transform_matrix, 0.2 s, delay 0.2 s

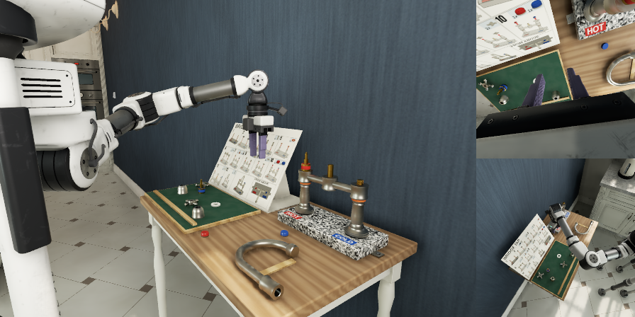R 763 -128 201, 0 0 -100, -46 -89 0, 42. Base. Camera -14 -577 372, 81 55 -20, 56 -83 -1
matrix: 0.887 -0.461 -0.002 0.763 -0.461 -0.887 -0.003 -0.128 0.000 0.004 -1.000 0.201; gripper: 0.042
base: 0.000 0.000 0.000

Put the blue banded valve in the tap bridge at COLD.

matrix: 0.980 -0.201 -0.001 0.765 -0.201 -0.980 -0.004 -0.025 0.000 0.004 -1.000 0.165
